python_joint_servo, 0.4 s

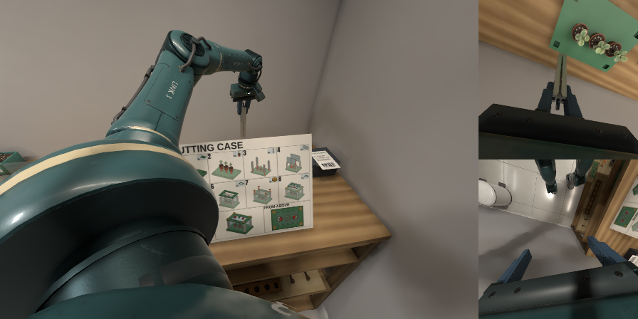R joints 131 39 -94 114 -52 97 -104, 329 -126 383, 0 0 -100, 0 100 0, 110. L joints -59 130 26 46 -65 67 -122, 534 639 224, 10 32 -94, -95 30 0, 20. Torso joints 480. Base. Head 53 38. Camera 82 68 540, 47 62 -62, 80 -61 0
right.servo_j([2.293, 0.681, -1.644, 1.981, -0.903, 1.696, -1.819])
right.gripper.move(0.110)
left.servo_j([-1.030, 2.277, 0.448, 0.800, -1.128, 1.171, -2.133])
left.gripper.move(0.020)
torso.move(0.480)
base.move(0.000, 0.000, 0.000)
head.move(0.920, 0.671)

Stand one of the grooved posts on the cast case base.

right.servo_j([2.293, 0.684, -1.644, 1.984, -0.903, 1.695, -1.819])
left.servo_j([-1.170, 2.357, 0.279, 0.734, -0.834, 0.964, -2.364])
left.gripper.move(0.000)
